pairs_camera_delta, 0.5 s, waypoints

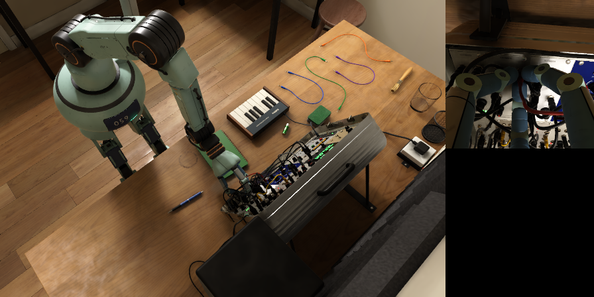R 75 140 1078, 59 81 3, 80 -58 -13, 5, tips 0 -11 146, 11 5 146, -8 4 145. Base. Camera 1099, -3 -50 -87

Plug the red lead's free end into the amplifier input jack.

position x=-1 y=-2 z=+0 rotation rx=+0.2 ry=-0.1 rz=-0.1 grip=+20 thumb thumb_x=+0 thumb_y=-11 thumb_z=+1 index index_x=+5 index_y=+4 index_z=+1 middle middle_x=-11 middle_y=+7 middle_z=+3 | base forward=+0 left=+0 turn_left=+0.0
